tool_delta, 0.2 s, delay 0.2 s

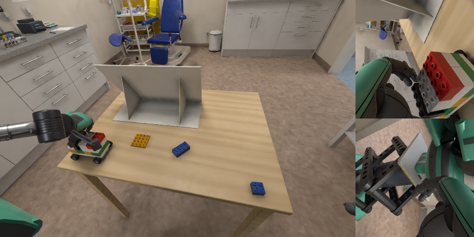R 212 250 27, -43 88 21, -44 0 -90, 76, tips 15 1 124, 24 92 125, 6 92 125, -10 40 66, -21 39 60. L -385 393 360, -57 82 10, -19 -1 -98, 61, tips 15 -8 124, 23 -84 125, 6 -84 125, -10 -40 66, -21 -39 59. Base. Head 20 32. Camera 490, -5 68 73, 100 7 0

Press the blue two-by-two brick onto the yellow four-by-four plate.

R500500500500500500501t500500500i500500500m500501500r500500500l500500499 L551482432499512500483t500497500i500502500m500502500r500500501l500500501 B500500500 E499500
